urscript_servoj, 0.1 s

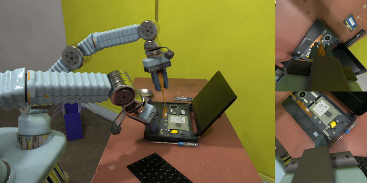R joints 9 32 33 82 -16 47 -33, 637 -53 40, 36 50 -79, 81 -58 0, 0. L joints -27 47 -29 36 1 90 125, 660 135 111, 22 -3 -97, 86 48 18, 25. Torso joints 246. Camera 666 -682 415, -11 92 -37, 99 12 -1
servoj([0.1500, 0.5615, 0.5749, 1.4299, -0.2810, 0.8130, -0.5839]) # right
rq_move(255) # right
servoj([-0.4779, 0.8129, -0.5121, 0.6354, 0.0194, 1.5701, 2.1760]) # left
rq_move(187) # left
set_torso([0.246])

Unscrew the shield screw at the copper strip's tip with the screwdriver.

servoj([0.1501, 0.5647, 0.5737, 1.4321, -0.2824, 0.8105, -0.5845]) # right
rq_move(254) # right
servoj([-0.4479, 0.8052, -0.4223, 0.6181, -0.0494, 1.5833, 1.6245]) # left
rq_move(255) # left
